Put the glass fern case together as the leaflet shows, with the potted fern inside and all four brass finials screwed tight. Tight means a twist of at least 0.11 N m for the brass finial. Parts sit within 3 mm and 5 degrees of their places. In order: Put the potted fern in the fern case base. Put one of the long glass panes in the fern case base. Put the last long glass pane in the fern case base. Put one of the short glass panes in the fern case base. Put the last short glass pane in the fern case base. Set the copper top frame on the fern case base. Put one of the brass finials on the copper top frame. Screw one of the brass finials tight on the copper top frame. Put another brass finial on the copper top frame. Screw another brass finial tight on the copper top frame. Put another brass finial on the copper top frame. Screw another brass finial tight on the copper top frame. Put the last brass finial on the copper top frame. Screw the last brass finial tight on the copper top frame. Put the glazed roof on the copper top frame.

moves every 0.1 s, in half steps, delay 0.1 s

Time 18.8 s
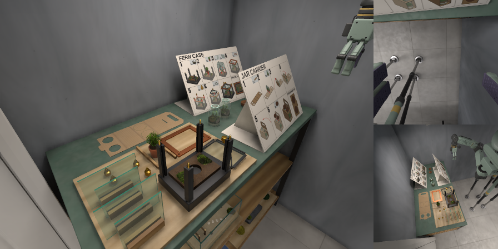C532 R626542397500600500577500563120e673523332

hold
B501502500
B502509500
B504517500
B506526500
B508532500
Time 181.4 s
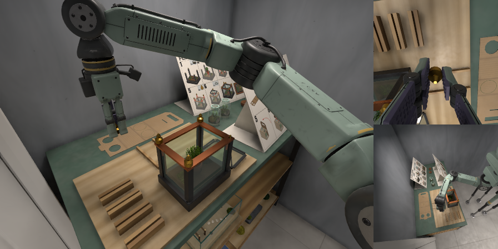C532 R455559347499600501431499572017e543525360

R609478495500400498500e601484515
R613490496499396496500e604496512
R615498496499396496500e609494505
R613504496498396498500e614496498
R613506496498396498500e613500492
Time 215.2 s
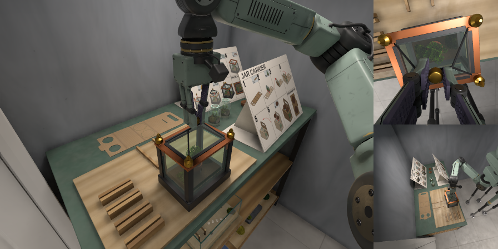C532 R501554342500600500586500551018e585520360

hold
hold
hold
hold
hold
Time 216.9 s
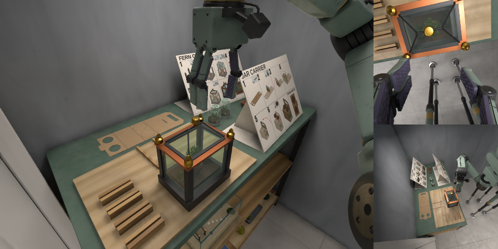C532 R511535332499600500586500551070e590511354

hold
hold
hold
hold
hold
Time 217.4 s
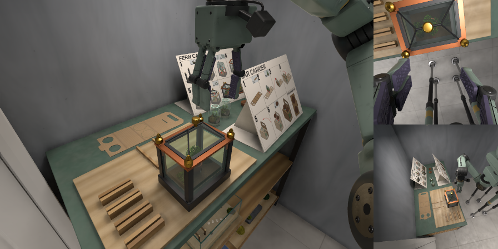C532 R512534332500600500586500551070e591511354

hold
hold
hold
hold
hold
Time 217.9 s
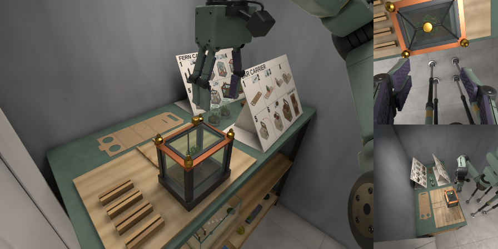C532 R512534332500600500586500551070e591511354

done
